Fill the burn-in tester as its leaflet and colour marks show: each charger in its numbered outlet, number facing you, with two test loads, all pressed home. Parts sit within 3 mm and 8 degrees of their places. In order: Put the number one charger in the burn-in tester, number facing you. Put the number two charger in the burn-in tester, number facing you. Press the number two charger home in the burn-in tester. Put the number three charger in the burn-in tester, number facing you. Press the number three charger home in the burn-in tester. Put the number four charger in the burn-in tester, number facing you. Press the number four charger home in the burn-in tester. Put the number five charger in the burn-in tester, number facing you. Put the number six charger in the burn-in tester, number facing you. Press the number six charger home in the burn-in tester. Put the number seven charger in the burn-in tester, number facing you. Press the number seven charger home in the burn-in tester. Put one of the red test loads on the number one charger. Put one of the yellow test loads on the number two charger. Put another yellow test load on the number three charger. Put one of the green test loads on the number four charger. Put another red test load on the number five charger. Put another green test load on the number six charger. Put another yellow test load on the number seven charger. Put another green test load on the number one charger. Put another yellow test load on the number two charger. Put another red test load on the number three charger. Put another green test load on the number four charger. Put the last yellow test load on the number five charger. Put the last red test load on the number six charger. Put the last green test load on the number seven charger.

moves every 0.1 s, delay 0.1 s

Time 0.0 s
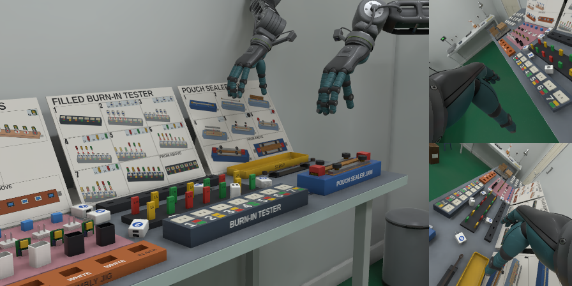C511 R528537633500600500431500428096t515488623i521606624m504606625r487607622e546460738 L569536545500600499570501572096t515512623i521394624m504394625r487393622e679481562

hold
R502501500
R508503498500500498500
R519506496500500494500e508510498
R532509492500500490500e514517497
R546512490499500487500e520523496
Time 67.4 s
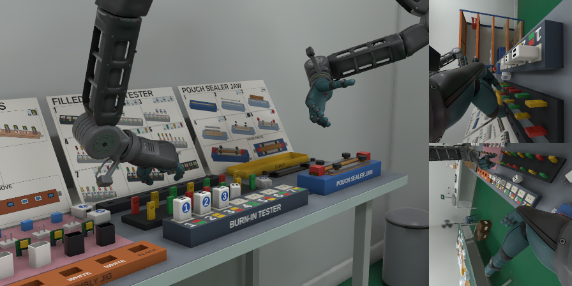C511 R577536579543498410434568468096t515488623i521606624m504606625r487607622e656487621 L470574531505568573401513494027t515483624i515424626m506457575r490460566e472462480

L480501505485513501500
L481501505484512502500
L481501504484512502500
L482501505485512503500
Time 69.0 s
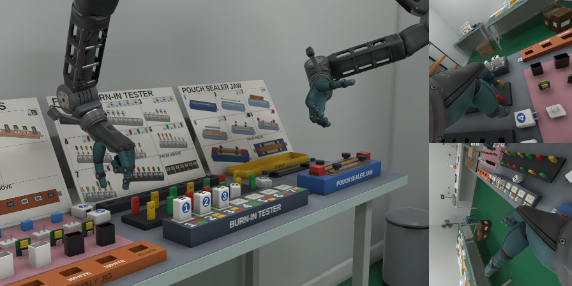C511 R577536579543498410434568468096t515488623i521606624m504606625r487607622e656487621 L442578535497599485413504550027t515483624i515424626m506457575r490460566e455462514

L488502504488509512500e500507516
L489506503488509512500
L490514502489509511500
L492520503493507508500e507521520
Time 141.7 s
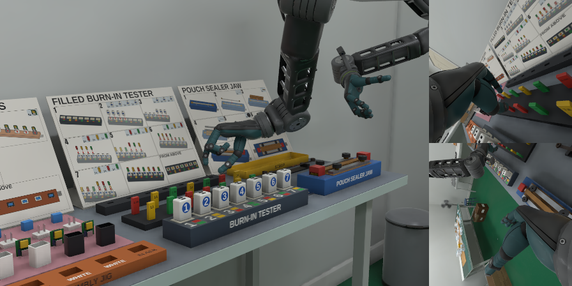C511 R614536619559498419441568456096t515488623i521606624m504606625r487607622e684487674 L497573558455586476589544489014t515474624i515433625m506456574r490460566e545478501

L471503485509484493500
L470503485509484494500
L471504485508484494500
L470504485508484493500
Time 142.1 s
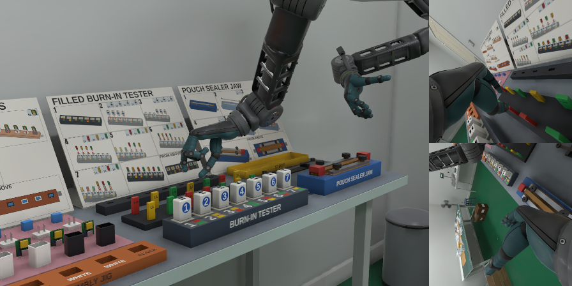C511 R614536619559498419441568456096t515488623i521606624m504606625r487607622e684487674 L484575551471593479592533519014t515474624i515433625m506456574r490460566e542476502

L470503485508484493500
L470503485508484493500
L471504485508484493500
L470504485508483494500
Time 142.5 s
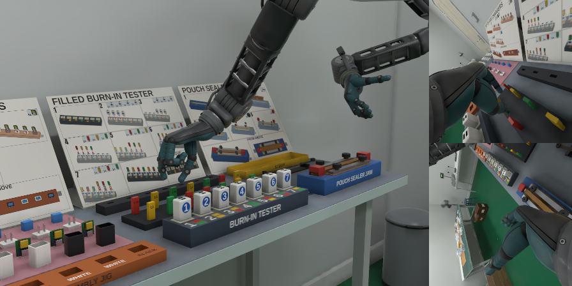C511 R614536619559498419441568456096t515488623i521606624m504606625r487607622e684487674 L473577545483597485589522540014t515474624i515433625m506456574r490460566e539476503

L470504484508483494500
L470504485509484494500
L472504485508485494500e488501510
L477505487507487495500
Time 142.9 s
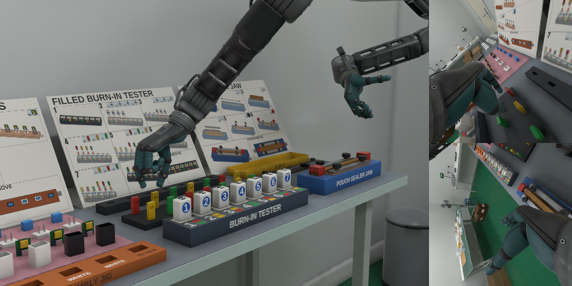C511 R614536619559498419441568456096t515488623i521606624m504606625r487607622e684487674 L461579539494600495578508562014t515474624i515433625m506456574r490460566e535477507

L482507491505490496500
L491506495
hold
L500500499500500500500
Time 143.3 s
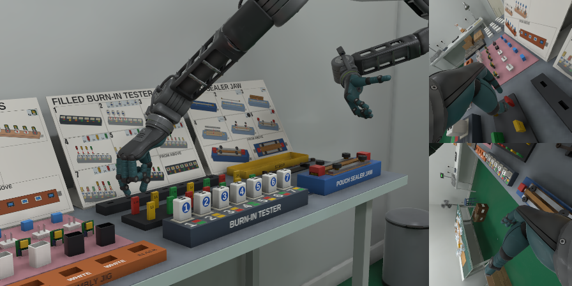C511 R614536619559498419441568456096t515488623i521606624m504606625r487607622e684487674 L456581536499600500570501571014t515474624i515433625m506456574r490460566e533478510

hold
hold
hold
hold
L500506502500499500500
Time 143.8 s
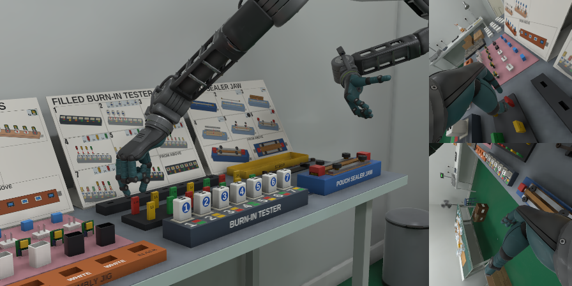C511 R614536619559498419441568456096t515488623i521606624m504606625r487607622e684487674 L456581536499600500570500571014t515474624i515433625m506456574r490460566e533478510

L501512503t500499500i500501500
L501515504t501492498i501507498m500500499r500500499
L501514501t500499500i500501500m499500500r500501500
L500508500t500490498i501509498m500500498r500500499
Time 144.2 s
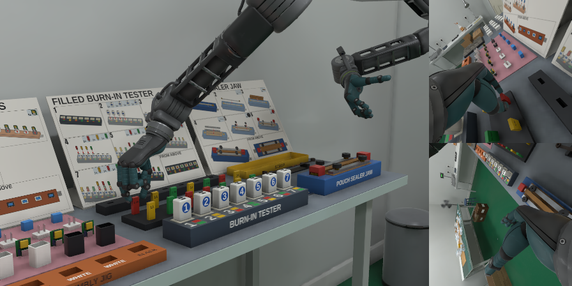C511 R614536619559498419441568456096t515488623i521606624m504606625r487607622e684487674 L456587537500600500570500572009t515470624i516436625m506457574r490460566e533482513

L500503500t501484495i502515495m500500497r500500497
Lt500502500i500498500m500500501r500499500
Lt500497499i500503499m500500501r501500500
Lt501489497i502512496m500500498r500500499
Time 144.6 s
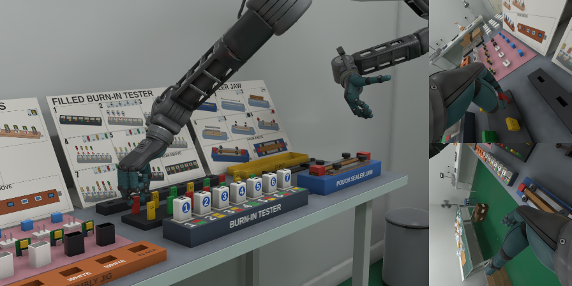C511 R614536619559498419441568456096t515488623i521606624m504606625r487607622e684487674 L456587537499600500570500572007t515469623i516437624m506457574r490459565e533482514

Lt502479493i503521492r500500497
Lt502479493
Lt503479492i504520492m500500497r500500497
Lm500500497r500500497
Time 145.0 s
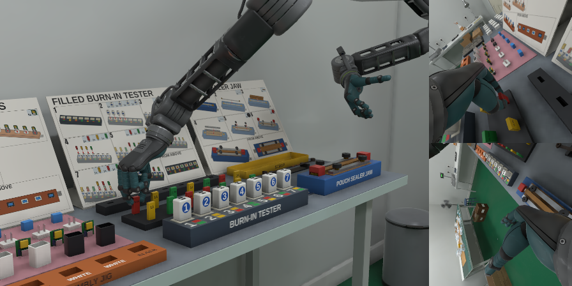C511 R614536619559498419441568456096t515488623i521606624m504606625r487607622e684487674 L456587537499600500570500572003t515467623i517439624m506456569r490459561e533482514

Lm500500497
Li502521492m500500497r500499497
hold
Lm500500497r500499497
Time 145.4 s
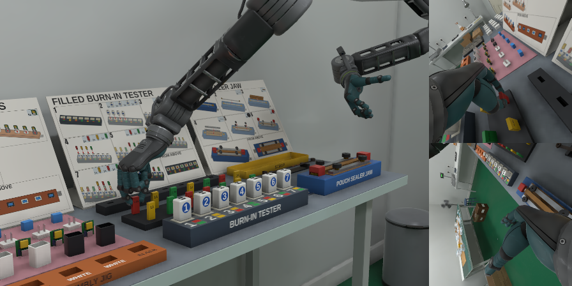C511 R614536619559498419441568456096t515488623i521606624m504606625r487607622e684487674 L456587537499600500570500572003t515466623i518439625m506456566r490459558e533482513

hold
L500494501
L500484501i501522491m500499498r500499499
L504474496501499500500
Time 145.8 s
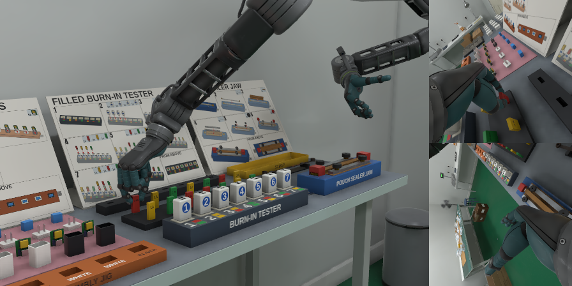C511 R614536619559498419441568456096t515488623i521606624m504606625r487607622e684487674 L456584537499600500570500572003t515466623i517439625m506456564r490458556e533481512

L512468488503498501500
L522468477505496502500
L530474468505496502500
L535480464504496502500
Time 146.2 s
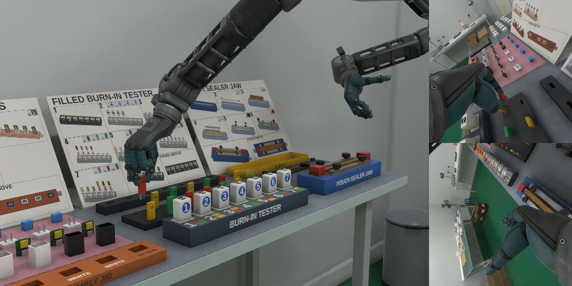C511 R614536619559498419441568456096t515488623i521606624m504606625r487607622e684487674 L466571527496600506566498575004t516466623i515439625m506455562r490457556e538467499

L538482464
L536483466499501499500
L532484468495504497500
L525491475495504497500
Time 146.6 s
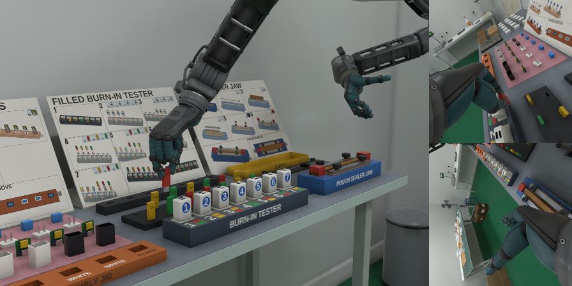C511 R614536619559498419441568456096t515488623i521606624m504606625r487607622e684487674 L479565515497600504567499574004t516466623i516439625m506455562r490457556e542449490

L517501484496504497500
L509506493
L503504497498501499500
hold
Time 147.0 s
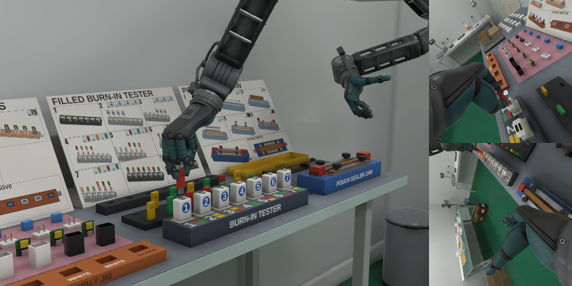C511 R614536619559498419441568456096t515488623i521606624m504606625r487607622e684487674 L484565510499600500570501572004t516466623i516439625m506455562r490457556e543446489

hold
hold
hold
L500503500500499501500
L500505500500498502500
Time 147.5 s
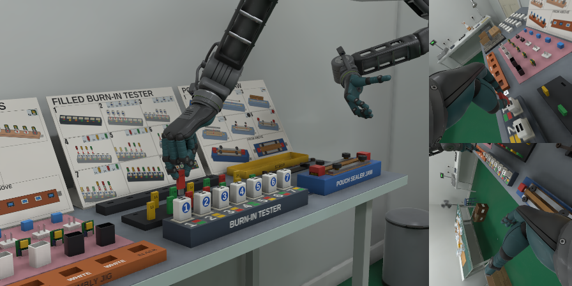C511 R614536619559498419441568456096t515488623i521606624m504606625r487607622e684487674 L483566510498600499569501573004t516466623i516439625m506455562r490457556e543447489

L500505500
L500503500
L499503499
L500503500
